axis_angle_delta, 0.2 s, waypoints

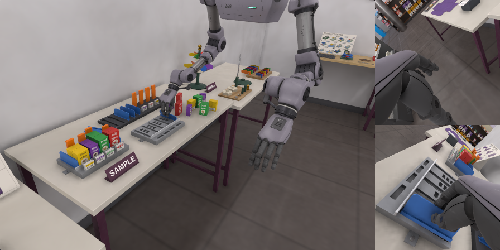R 250 -283 57, 4 0 -100, 99 15 4, 0, tips 15 44 123, 22 61 128, 5 57 126, -12 43 56, -28 40 50. L 489 387 220, 0 0 -100, -100 0 0, 96, tips 15 12 123, 26 -105 124, 5 -106 125, -16 -106 122, -40 -102 103. Base. Camera 1128 608 660, -67 -57 -47, -66 75 4

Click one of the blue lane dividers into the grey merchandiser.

right position: -0.8 -0.1 -0.3; rotation: 0.59 0.41 0.70 0.1; gripper: 0.0; thumb: -0.1 -0.1 0.0; index: 0.0 0.0 0.0; middle: 0.0 0.1 0.0; ring: 0.0 0.0 0.0; little: 0.0 0.0 0.0
left position: -0.2 0.0 -0.1; rotation: -0.50 0.86 0.11 0.1
base: 0.0 0.0 0.0
